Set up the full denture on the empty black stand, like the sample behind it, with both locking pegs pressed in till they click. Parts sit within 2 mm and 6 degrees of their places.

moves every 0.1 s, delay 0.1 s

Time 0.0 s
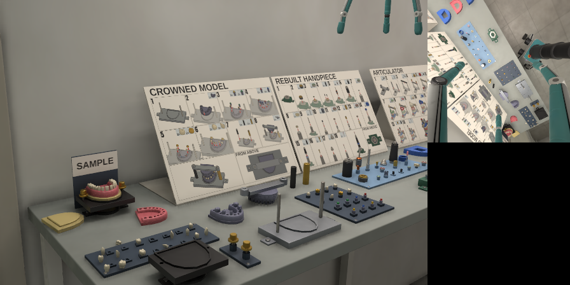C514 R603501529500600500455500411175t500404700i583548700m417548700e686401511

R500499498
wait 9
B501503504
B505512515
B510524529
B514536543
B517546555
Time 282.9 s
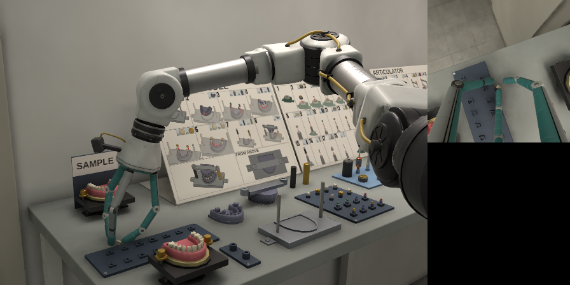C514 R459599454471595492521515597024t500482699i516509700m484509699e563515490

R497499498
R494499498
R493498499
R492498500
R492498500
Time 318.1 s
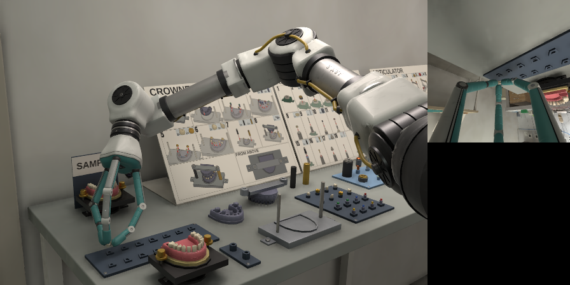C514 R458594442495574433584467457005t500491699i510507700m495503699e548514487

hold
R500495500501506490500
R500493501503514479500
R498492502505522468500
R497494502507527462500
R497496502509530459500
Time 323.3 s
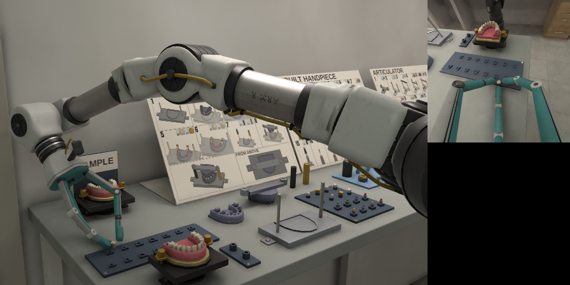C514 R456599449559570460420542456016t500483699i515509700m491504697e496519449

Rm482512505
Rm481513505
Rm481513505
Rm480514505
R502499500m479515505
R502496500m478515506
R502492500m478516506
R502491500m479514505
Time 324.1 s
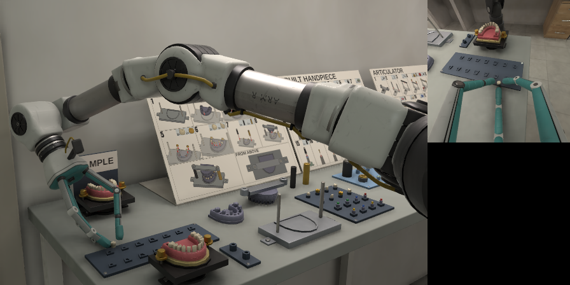C514 R456598450559570459421542456019t500483699i514509700m488507698e496519449

R502493499
hold
Rm489507502
Rm492505502
Rm494504502
Rm495503502
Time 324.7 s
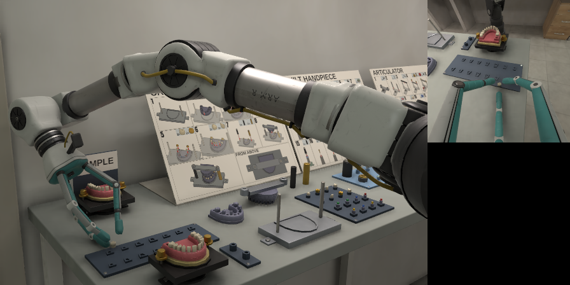C514 R456596450559569459421542456027t500483699i514509700m478514702e496518449

R503497499497496503500m497501501
R504490498492488510500m498500501
R505487497486477518500m500499500
R505486497481468526500m505497499
R506490496479460530500m508495497
R505493496478456531500m507496498e526478521
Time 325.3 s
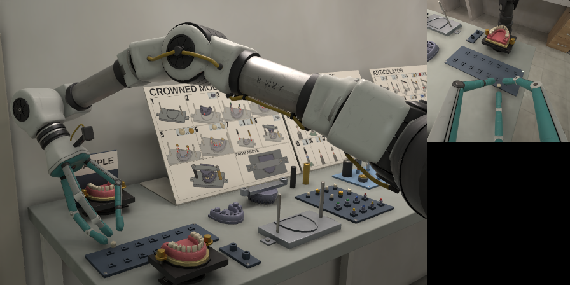C514 R457593450556574462427522436026t500483699i514509700m478513702e500510451

R505495496479453531500e527482522
R505496496480451530500
R505496496482449530500
R505496496484447529500
R505496496485445528500
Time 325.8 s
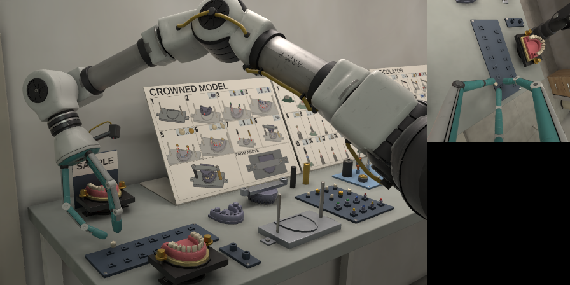C514 R458593449542586471485475404021t500483699i514509700m485509700e513499460

R506497496487444526500
R505497495489443524500
R505497495491443523500
R505498496493442522500
R506498496495441521500
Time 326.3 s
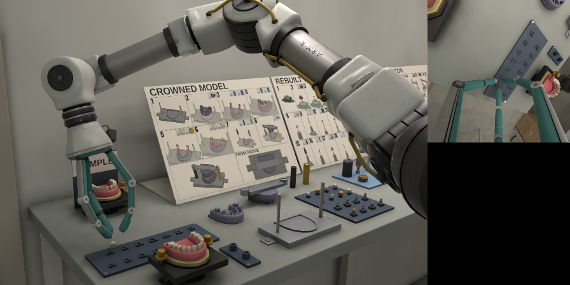C514 R458592449526595483568469433021t500483699i514509700m485509700e526496468

R506498496497440519500e524511520
R505497496499439518500
R505498496501439516500
R505499496503440514500
R505500496504451511500
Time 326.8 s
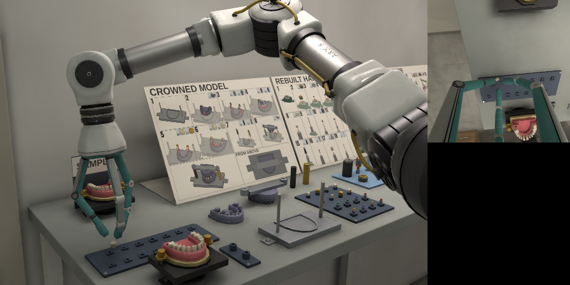C514 R459593448509599494599492513021t500483699i514509700m485509700e537499476

R503500497503470507500
hold
hold
R501498499
hold
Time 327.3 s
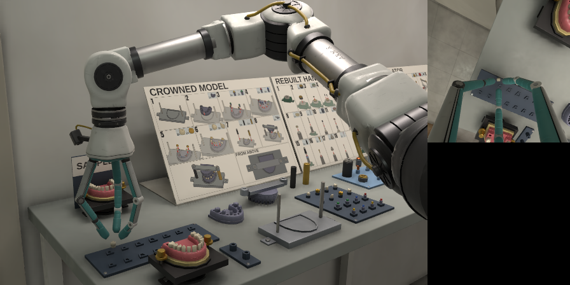C514 R459593448500600500585500553021t500484699i514509700m485509700e541501479

hold
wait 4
R500503500499499497500
R500508500498499495500
R499512500
R500513499
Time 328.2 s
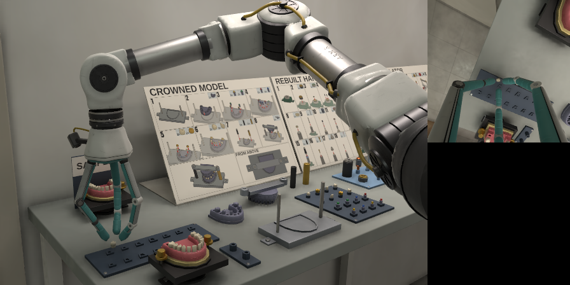C514 R459595448503600498584498554021t500484699i514509700m485509700e540501479

R501509499
R502506499500500500500
hold
hold
hold
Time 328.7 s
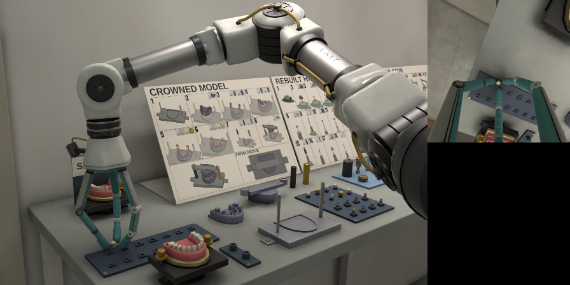C514 R459598448505600498584497554021t500483699i514509700m485509700e538502478

Rt500503500i498498500m503498500
Rt500505500i496497500m505497500
Rt500505500i496497500
Rt500505500i496497500m501499500
Rt500505500i496497500
Rt500502499i497498499m504498499
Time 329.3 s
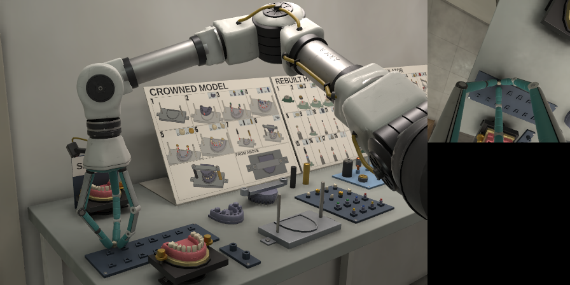C514 R459598448505600498584497554010t500489700i510506700m489506700e538502478

Rt500502499i495497498m506496498
Rm505497498
Rt500503499i497497498
hold
hold
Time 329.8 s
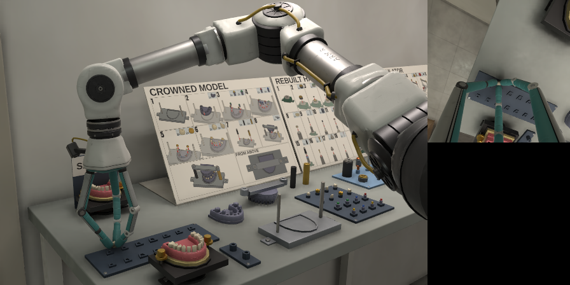C514 R459598448505600498584497554006t500490699i509506699m493504698e538502478

R501494499
R501487499
R501474499i497496499m501500500
R502463498500498500500
R505460496499490500500
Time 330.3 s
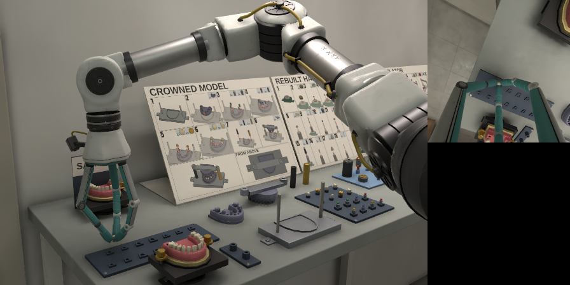C514 R459594448505600498584497554006t500490699i509506699m493504698e538501478

R509465493499480500500
R513474491499467501500
R516482488499457502500e510510509
R519489486498448502500
R522494485498442502500
